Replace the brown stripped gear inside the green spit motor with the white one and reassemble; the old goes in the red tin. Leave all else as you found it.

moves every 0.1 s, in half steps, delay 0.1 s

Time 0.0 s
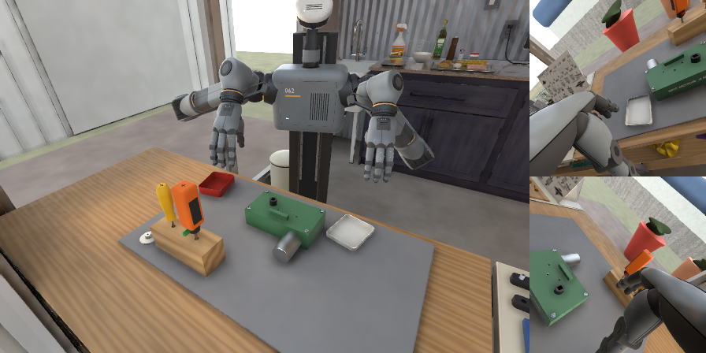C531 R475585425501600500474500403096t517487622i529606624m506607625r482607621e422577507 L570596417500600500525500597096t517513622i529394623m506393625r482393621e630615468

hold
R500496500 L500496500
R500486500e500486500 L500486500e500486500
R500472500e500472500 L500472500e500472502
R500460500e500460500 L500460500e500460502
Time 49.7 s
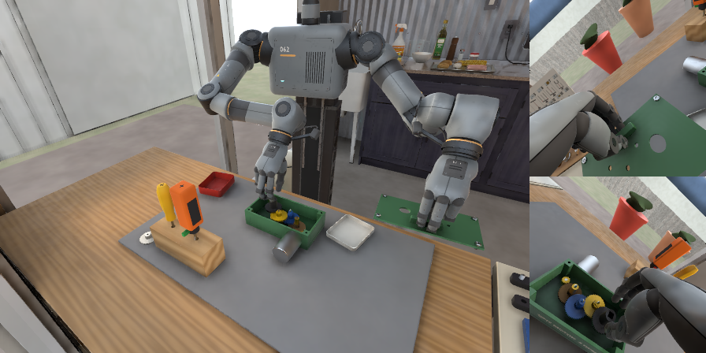C531 R502609409500600500444500417034t516522624i526572625m506572625r487540567e451566495 L582595358500600500556500583006t518463624i525440624m506442624r487462560e621578456

hold
hold
hold
hold
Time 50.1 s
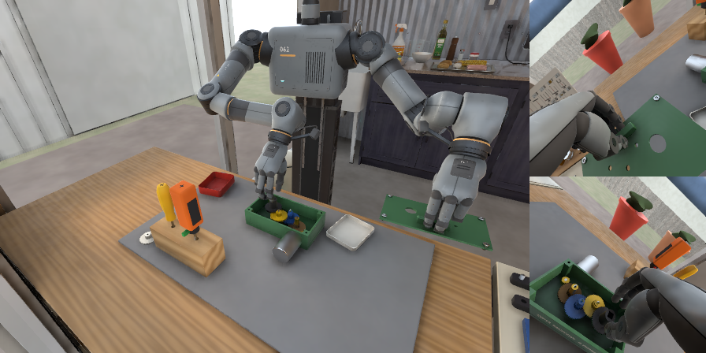C531 R502609409500600500444500417034t516522624i526572625m506572625r487540567e451566495 L582595357500600500556500583006t518463624i525440624m506442624r487462560e621578456

L499500502
hold
L501498502
hold
hold
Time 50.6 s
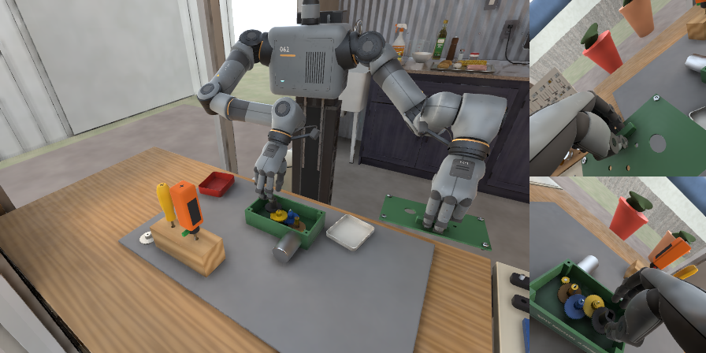C531 R502609409500600500444500417034t516522624i526572625m506572625r487540567e451566495 L582595358500600500556500583006t518463624i525440624m506442624r487462560e621578457

hold
hold
R498516501499500498500 L498496501
R498532501
R500538500
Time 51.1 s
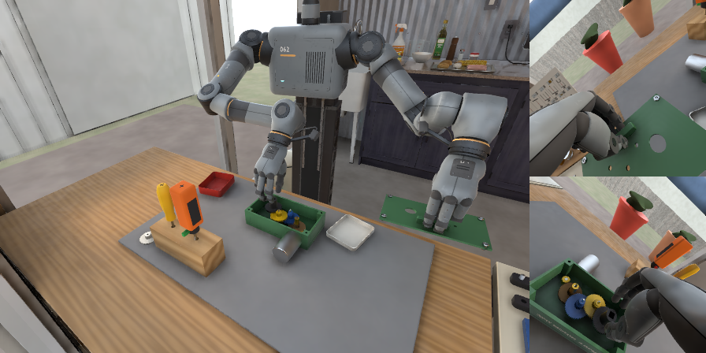C531 R502613409501600500444500417034t516522624i526572625m506572625r487540567e451567496 L582595358500600500556500583006t518463624i525440624m506442624r487462560e621578456

R501532502e502506501
R501524502e501502502
R498518501
hold
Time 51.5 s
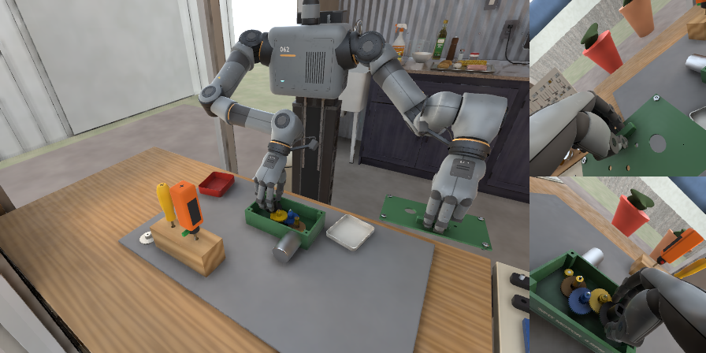C531 R502619409501600500444500417034t516522624i526572625m506572625r487540567e452568496 L582595358500600500556500583006t518463624i525440624m506442624r487462560e621578456

R501502502
hold
hold
hold
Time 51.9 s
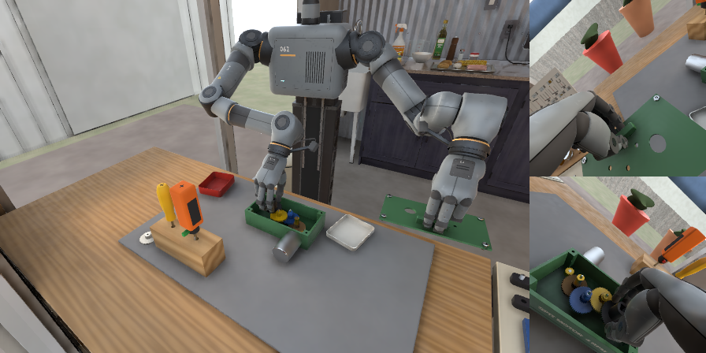C531 R502619409501600500444500417034t516522624i526572625m506572625r487540567e452568497 L582595358500600500556500583006t518463624i525440624m506442624r487462560e621578456

R500498500t501506500i499494500m500495500
R500496500
Rt500506500i499494500m500495500
Rt500505500i500499500m500495500
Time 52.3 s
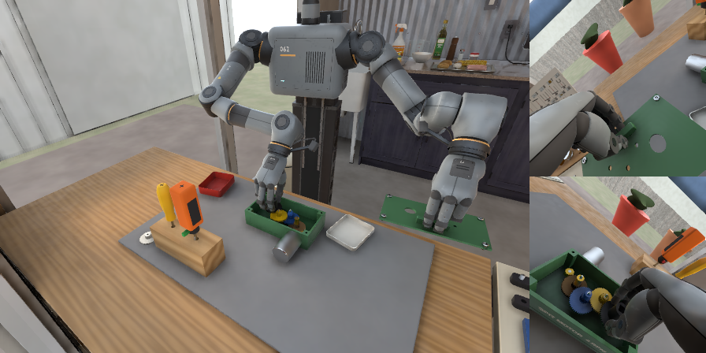C531 R502618409501600500444500417023t517527624i525566625m506567625r487540567e452568496 L582595358500600500556500583006t518463624i525440624m506442624r487462560e621578456

Rt500504500i500501500m500495500
Rt500504500m500495500
Rt500505500m500495500
Rt500504499i500496499m500498499
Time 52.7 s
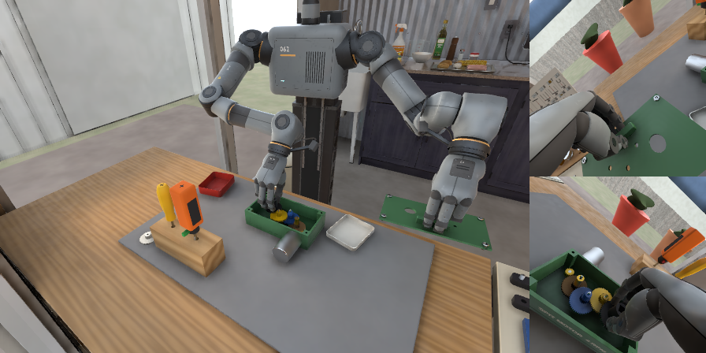C531 R502618409501600500444500417018t517531624i525567625m506563625r487540567e452568496 L582595358500600500556500583006t518463624i525440624m506442624r487462560e621578456

R501496502t501509497i499493499m500496498r500500498
R501494502t501514495i499491498m500493496r500500497
R500488500t501514495r500500497
R500480500t500510497i500495498m500494497r500500497
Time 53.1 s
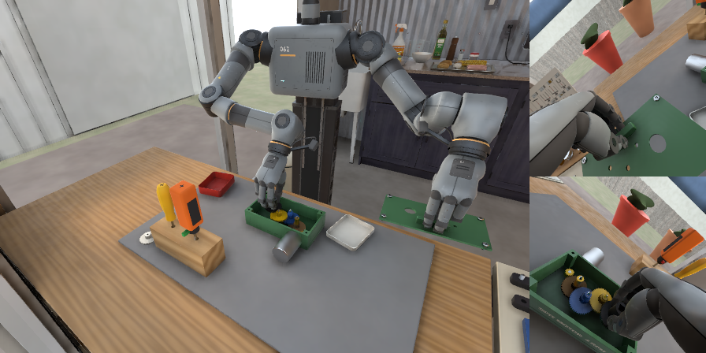C531 R502616409501600500444500417014t517533623i525563624m506563624r487540564e451568496 L582595358500600500556500583006t518463624i525440624m506442624r487462560e621578456

R498470501i500495499m500494498r500500497
R499466502r500500497
R502470508r500500497
R510478520
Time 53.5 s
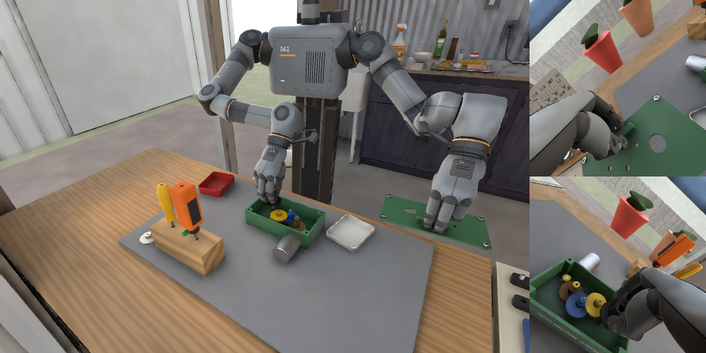C531 R503610410501600500444500417014t517532623i525563625m506563625r487541560e451566496 L582595358500600500556500583006t518463624i525440624m506442624r487462560e621578456

R525490549r500501497e492506509
R539498578e490516517
R548504594t501511497m500493497e496524522
R547508591t501512496i500494498m500492497r500501499e502526520
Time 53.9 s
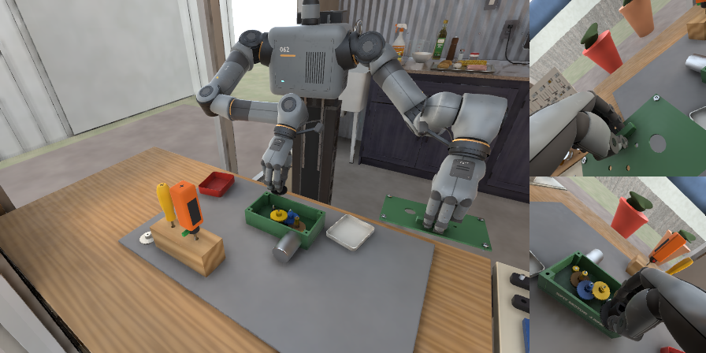C531 R510610424501600499444500417014t517533623i525563625m506563625r487541557e449569499 L582595358500600500556500583006t518463624i525440624m506442624r487462560e621578456

R533532565t502514496i499493498e505526517
R519558536m500491497r500501499e507526517
R508576514t502512496i500495498m500493497e508524514
R503578503502500499500t501510498i500496499m500494498e508520512
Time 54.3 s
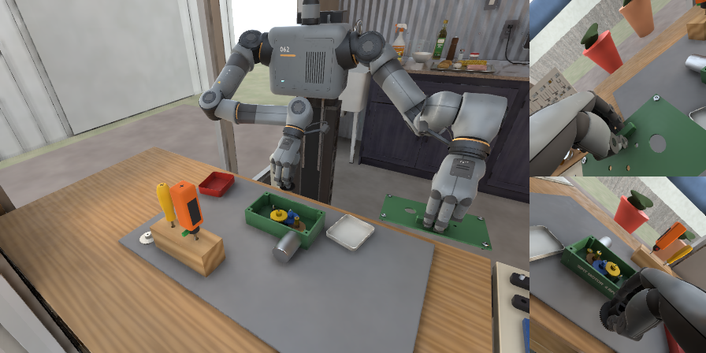C531 R515620433501600500444500417014t517532623i525563624m506562625r486543556e450575503 L582595358500600500556500583006t518463624i525440624m506442624r487462560e621578456

R501556502t501510497
R501526502t501512497i500495499
R501510502t501510497
hold
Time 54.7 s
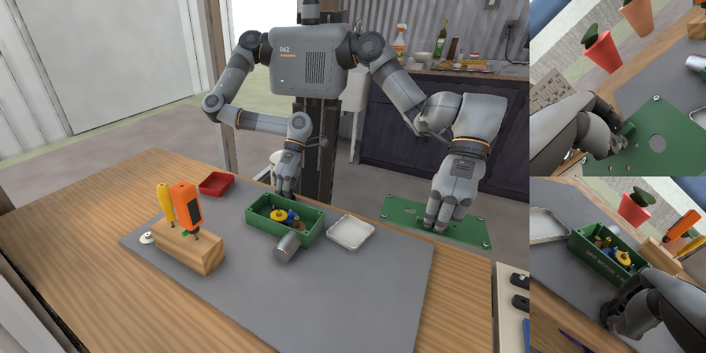C531 R515628433501600500444501417014t517532623i525563625m506563625r486543556e451577504 L582595358500600500556500583006t518463624i525440624m506442624r487462560e621578456

R498500501
Ri500496499
Rt500508498i500497499m500496498
Rt500503500i500499500m500499500
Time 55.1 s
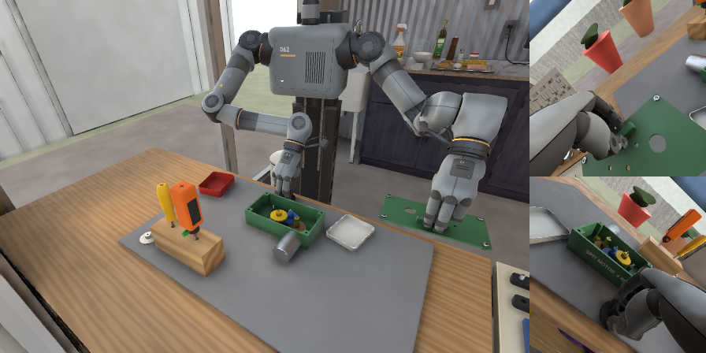C531 R515628433501600500444501417014t517532624i525563625m506563625r486543556e451577504 L582595358500600500556500583006t518463624i525440624m506442624r487462560e621578456

R500498500t500499500i500501500m500501500
Rt500499500i500501500m500501500
Rt500498500i500502500m500502500
Rt500498500i500503500m500502500
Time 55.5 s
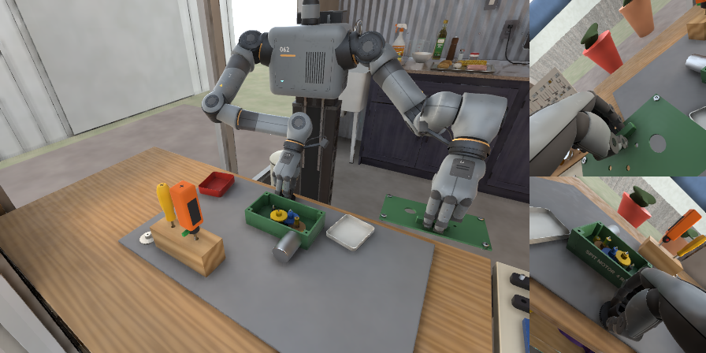C531 R515628433501600500444501417018t517530624i525564625m506564625r486543556e451577504 L582595358500600500556500583006t518463624i525440624m506442624r487462560e621578456

R501498502t500495500i501506500m500506500r500499502
R501494502t500493500i501506500m500507500r500499505
R498490501r500498506
R498472501r500498506
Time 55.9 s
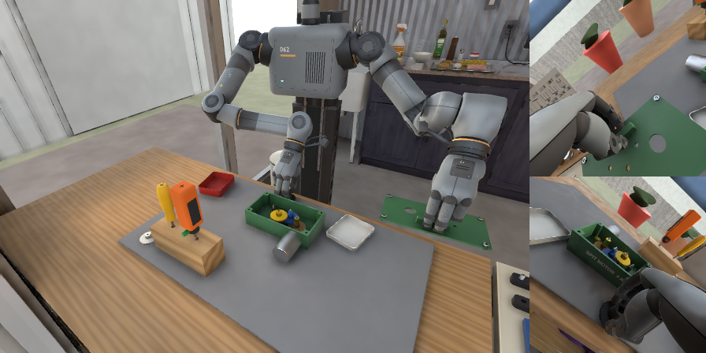C531 R515627433501600500444501417031t517523624i526571625m506571625r487541561e451577504 L582595358500600500556500583006t518463624i525440624m506442624r487462560e621578456

R500450500r500499505
R497436490e496478485
R493436475r500500502e496474478
R485456448e503474474
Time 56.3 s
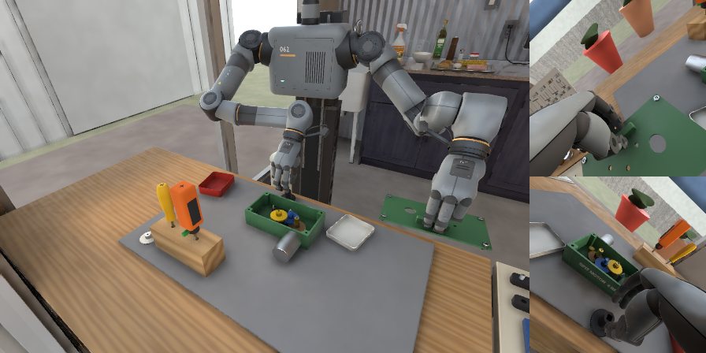C531 R514615431501600500444501417033t517522624i526571625m506572625r487540566e450573501 L582595358500600500556500583006t518463624i525440624m506442624r487462560e621578456

R477478421r500500501e511474472
R473490408e516474468
R473494406e520474467
R475496412e523476471
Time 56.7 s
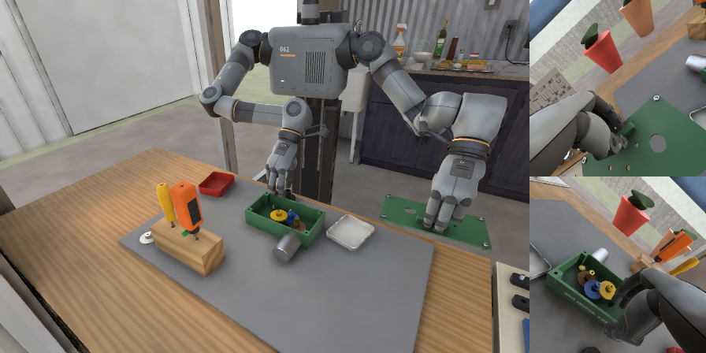C531 R509612412501600501444501417033t517522624i526571625m506572625r487540567e453567494 L582595358500600500556500583006t518463624i525440624m506442624r487462560e621578456

R478500423e524478474
R487500454
R495500483
R498500499
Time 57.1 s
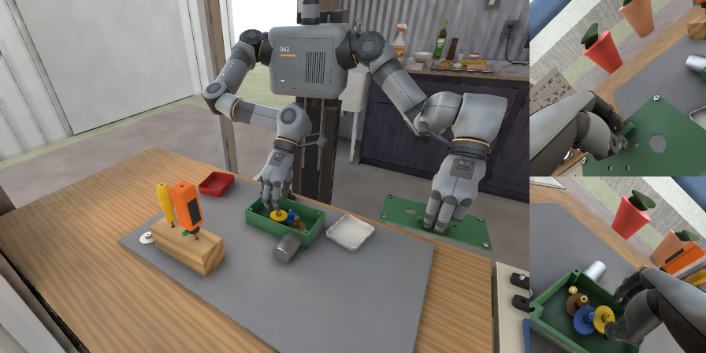C531 R506612402501600501444501417033t517522624i526571625m506572625r487540567e457564490 L582595357500600500556500583006t518463624i525440624m506442624r487462560e621578457

hold
hold
hold
hold
R499502502
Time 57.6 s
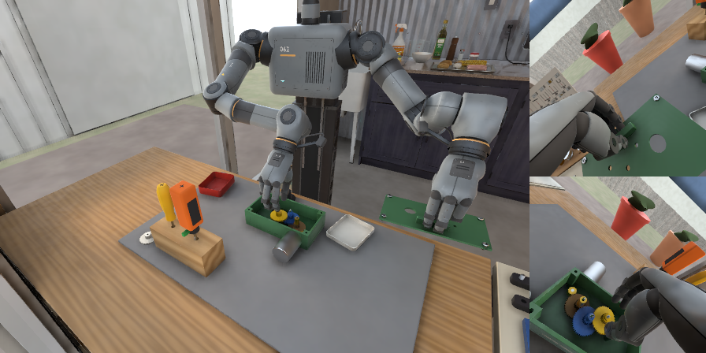C531 R506612402501600500444501417033t517522624i526571625m506572625r487540567e457564491 L582595358500600500556500583006t518463624i525440624m506442624r487462560e621578456

hold
hold
R500498500
hold
R500512500t500502500i500498500m500497500
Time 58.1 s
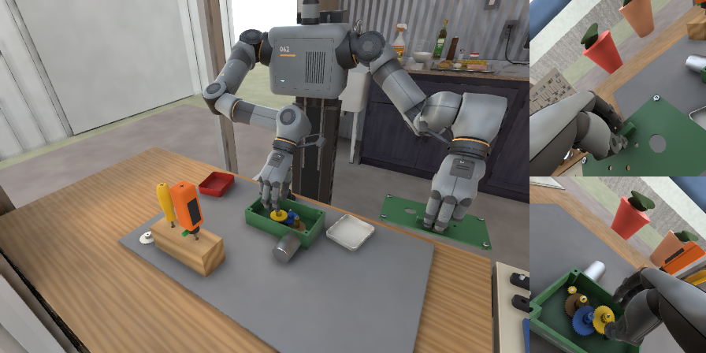C531 R506612402501600500444501417033t517522624i526571625m506572625r487540567e457564491 L582595358500600500556500583006t518463624i525440624m506442624r487462560e621578456

R500534500t500506499m500497499r500500499
R501544502t500503500i500498500r500501500
R501536502t500503499m500498499r500501500
R501522502t501507498i500496499m500496499r500500499
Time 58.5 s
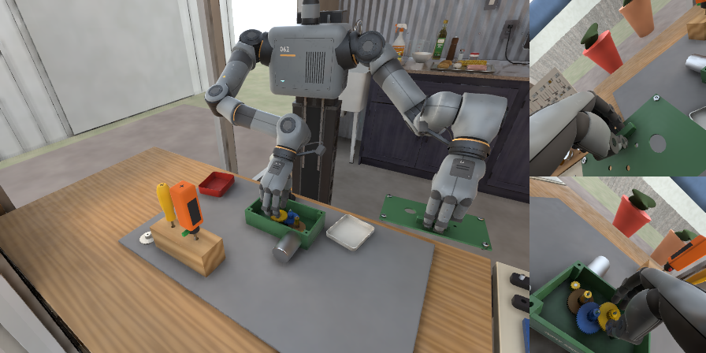C531 R506620402501600501444501417026t517526623i526569625m506569624r487541566e458567492 L582595358500600500556500583006t518463624i525440624m506442624r487462560e621578456

Rt501500500i500499500m500501500r500499500
Rt501505500i500497500m500499500r500500499
Rt501510498i500495499m500497499r500500497
Rt501514496i499493498m500494498
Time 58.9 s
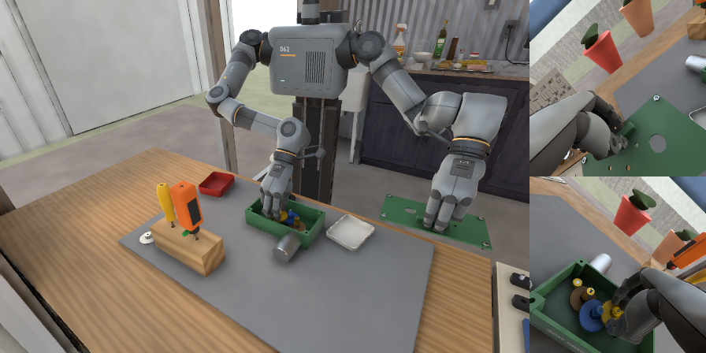C531 R506621402501600500444501417021t517529623i525566624m506567624r487541565e458568492 L582595358500600500556500583006t518463624i525440624m506442624r487462560e621578456

Rr500500497
R498498499r500500497
R497496497m500499500
Rr500500497
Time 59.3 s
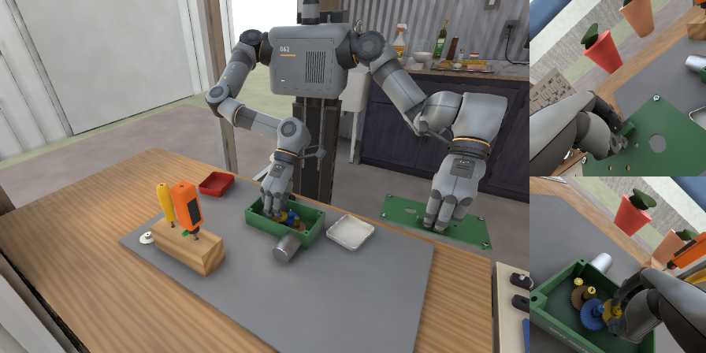C531 R506621402501600501444501417015t517531623i525563623m506563622r487540561e459568492 L582595358500600500556500583006t518463624i525440624m506442624r487462560e621578457

hold
Rr500501497
hold
hold
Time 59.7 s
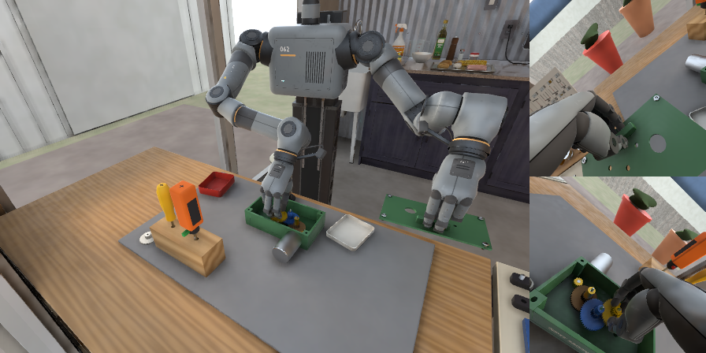C531 R506621402501600501444501417015t517531623i525563623m506563622r487541557e459568492 L582595358500600500556500583006t518463624i525440624m506442624r487462560e621578456

R497494497r500501499
R497492497
R497486497r500501499
R498482501t500505499i500497500m500498500
R498470501t500505499
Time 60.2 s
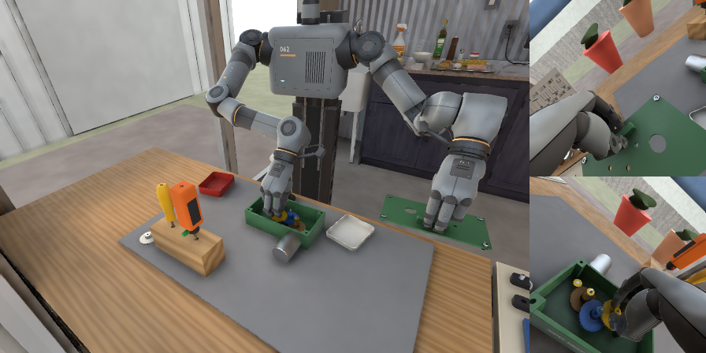C531 R506619402501600500444501417007t518538620i525561623m506562622r486543556e458567492 L582595358500600500556500583006t518463624i525440624m506442624r487462560e621578456

R498458501t500502500i500499500
R503456503t500503500i500498500m500497500e490482495
R507466510t500504500i500497500
R512482513t499494503i500501502m500500502r500498510 L501498502
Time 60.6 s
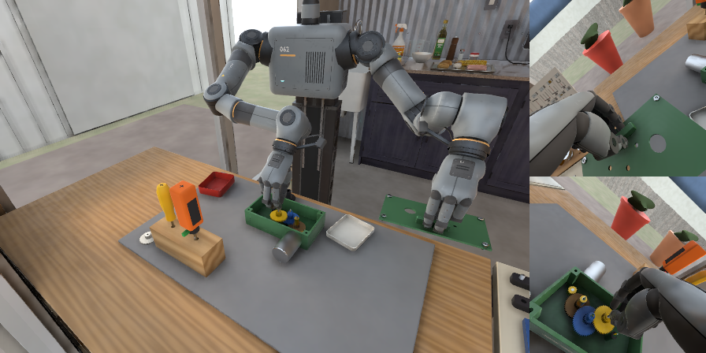C531 R506611402501600500444501417000t518543620i525558623m506559622r486543556e457564491 L582595358500600500556500583006t518463624i525440624m506442624r487462560e621578456

Rt499494503i500500501m500499502
Rt499497503i500498501m500498502
Ri500496500m500496500r500500503
Rt500499500i500500501m500501500
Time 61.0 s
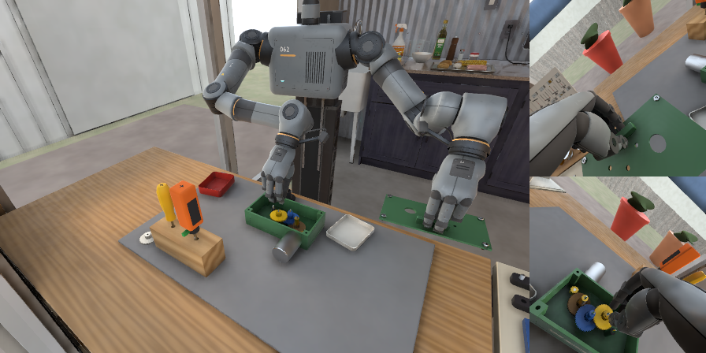C531 R507610403501600500444501417002t517538624i524557624m506557625r487541566e457564491 L582595358500600500556500583006t518463624i525440624m506442624r487462560e621578457

R494506495t500490500i501508500m500508500
R488516489t500488500i501510500m500510500
R489518491
hold
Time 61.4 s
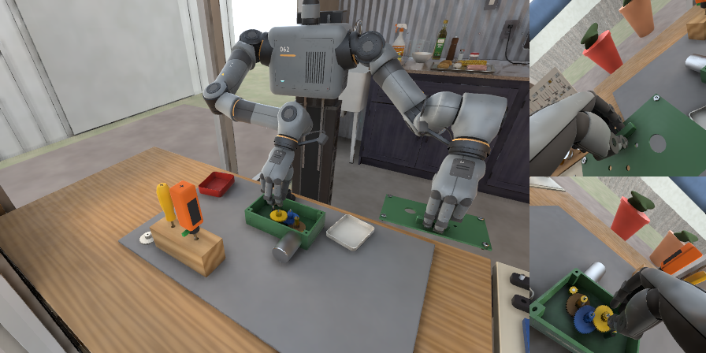C531 R506612402501600500444501417018t517530624i525564625m506565624r487541567e457565491 L582595358500600500556500583006t518463624i525440624m506442624r487462560e621578457

hold
hold
hold
hold
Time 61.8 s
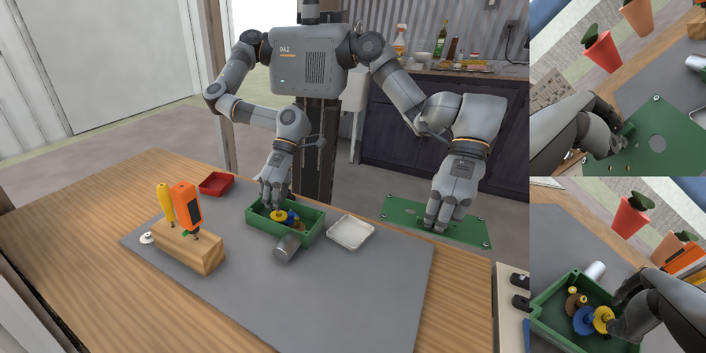C531 R506612402501600500444501417023t516527624i525566625m506566624r487541567e457565491 L582595358500600500556500583006t518463624i525440624m506442624r487462560e621578457

hold
R498498501
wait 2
R500522500499500498500
R500542500
R499542502
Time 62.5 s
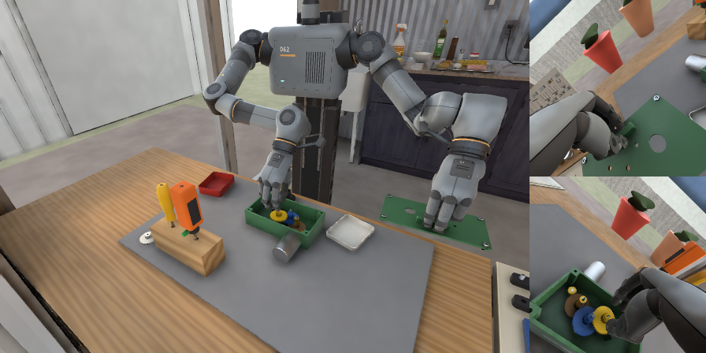C531 R505615402502600500444501417023t516527624i525566625m506566624r487541567e458566492 L582595358500600500556500583006t518463624i525440624m506442624r487462560e621578457

R501530502
R501516502
hold
hold
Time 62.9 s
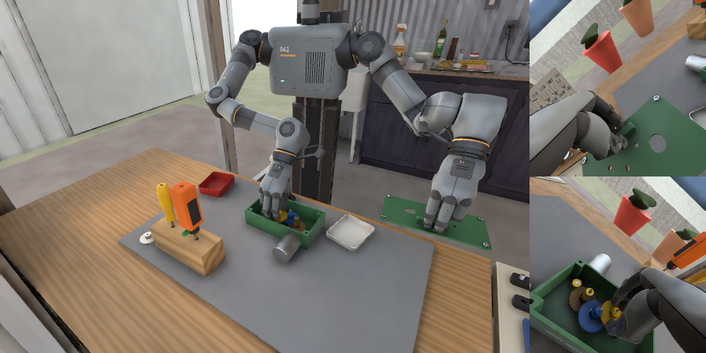C531 R505621402502600500444501417023t516527624i525566625m506566624r487541567e458568492 L582595358500600500556500583006t518463624i525440624m506442624r487462560e621578457

Ri500501500
Rt500503500i500498500m500498500
R500498500t500506500i500495500m500496500
Rm500496500
R500496500t501500500i500495500m500496500
Ri500495500m500496500
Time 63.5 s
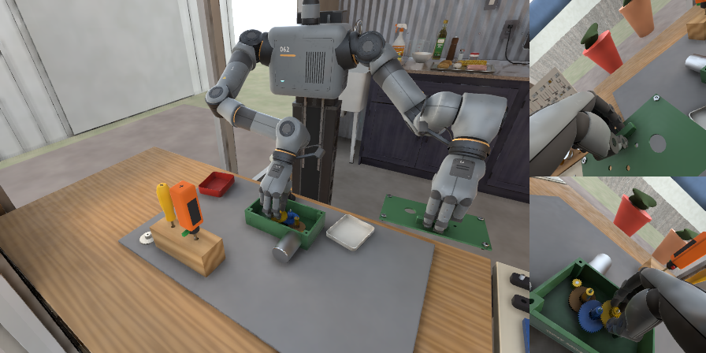C531 R506620402502600500444501417016t516529624i525562625m506563624r487541567e458568492 L582595358500600500556500583006t518463624i525440624m506442624r487462560e621578457

Ri500495500m500495500
Rt500499500i499494500m500495500
Ri500500499m500495500
Ri500501499m500495500
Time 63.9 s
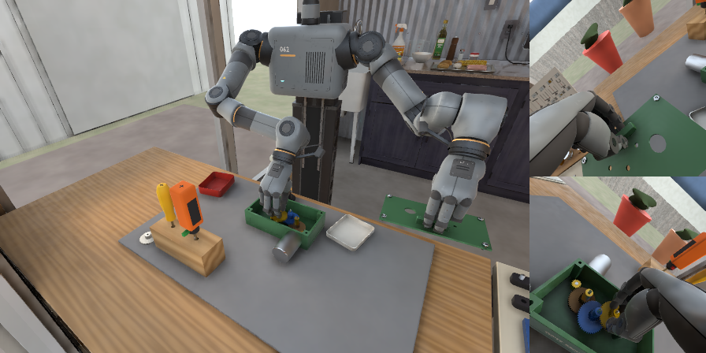C531 R505620401502600500444501417012t517528624i524558625m506557625r487541567e458568492 L582595358500600500556500583006t518463624i525440624m506442624r487462560e621578457

Rt500505499i500496499m500499499
Rt500511498i499492499m500498498r500500498
R501500502t501515496i499489498m500496497r500500497
Ri499491497r500500497
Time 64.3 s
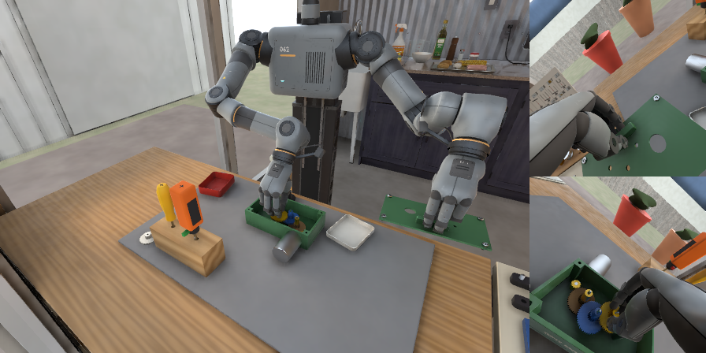C531 R505620401502600500444501417007t517532623i524557625m506555624r487541566e458568492 L582595358500600500556500583006t518463624i525440624m506442624r487462560e621578457

Rm500495498r500500497
Ri499491496r500500497
R499500502r500500497
Rm500496498r500500497
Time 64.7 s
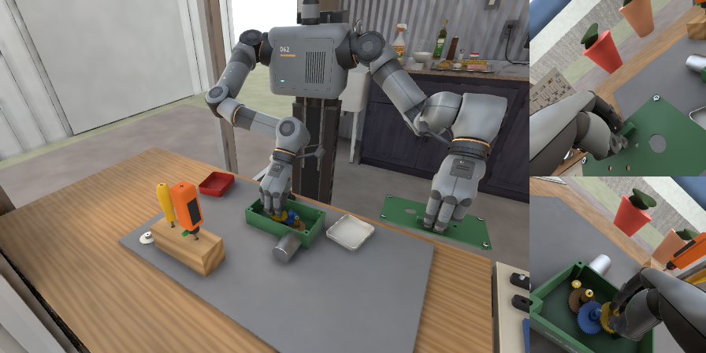C531 R505620402502600500444501417006t516533623i524556625m506554624r487541562e458568492 L582595358500600500556500583006t518463624i525440624m506442624r487462560e621578457

hold
Rt502512496r500501497
hold
hold
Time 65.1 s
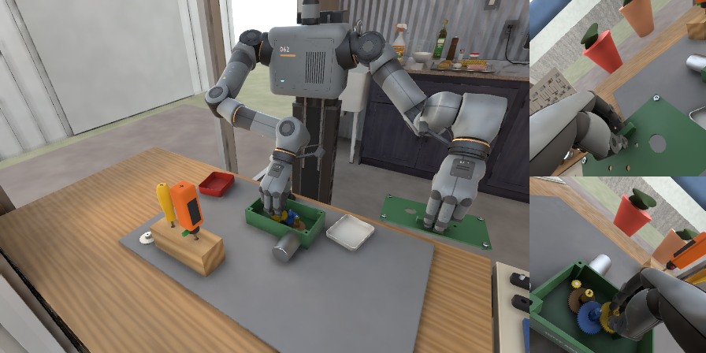C531 R505620402502600500444501417006t516533623i524556625m506554624r487541558e458568492 L582595358500600500556500583006t518463624i525440624m506442624r487462560e621578457

R498498501r500501499
R500494500
R501486502
R501476502
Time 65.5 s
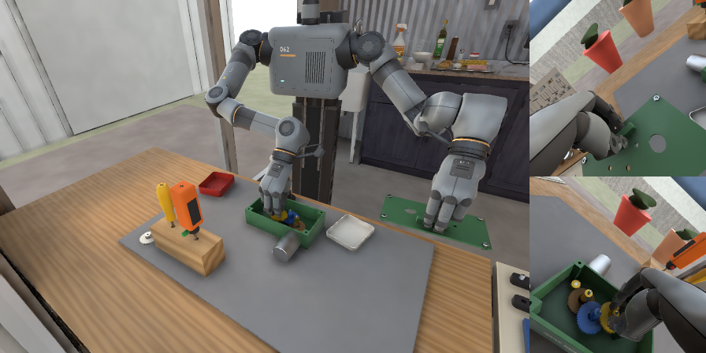C531 R505619402502600500444501417006t517533623i524556625m506554624r486542557e458567492 L582595358500600500556500583006t518463624i525440624m506442624r487462560e621578457

R498462501e492484494
R501454502e491480492
R504460507
R513474515t502509497i499492497m500498499
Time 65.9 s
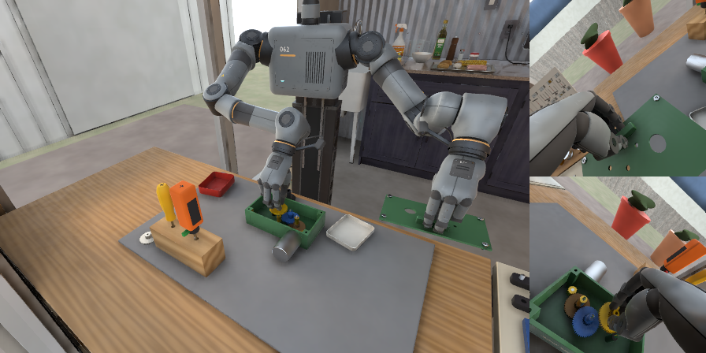C531 R506612402502600500444501417006t517533623i524556625m506554624r486542557e456564491 L582595358500600500556500583006t518463624i525440624m506442624r487462560e621578457

R533488536t502509498
R553498560
R562502572t502510497e509518508
R562504572t502512496m500497498e512516505
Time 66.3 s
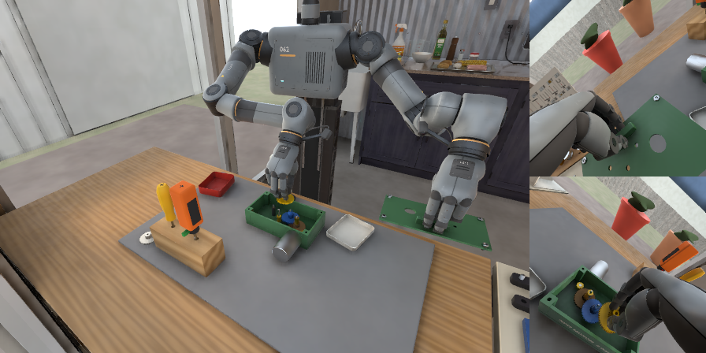C531 R514610411502600500444501417007t517532623i524556625m506554624r486542557e457567493 L582595358500600500556500583006t518463624i525440624m506442624r487462560e621578457

R559508566t502514496i499491497m500496498
R552516558t502514496i499490497
R531540537
R512562513i499489496
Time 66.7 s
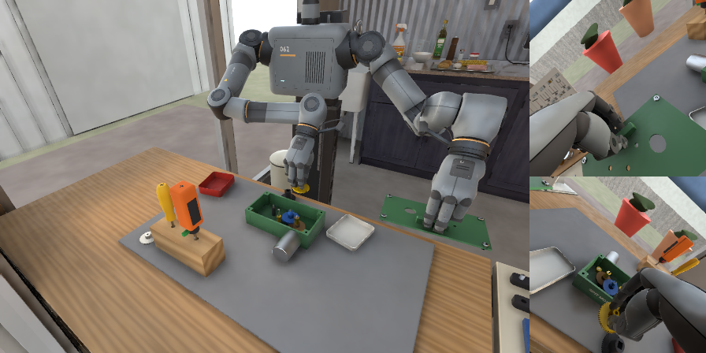C531 R525612424502600500444501417006t517533623i524557625m506554623r486542557e461572494 L582595358500600500556500583006t518463624i525440624m506442624r487462560e621578457

R503572503e507516508
R500564500
R498544501
R499522502
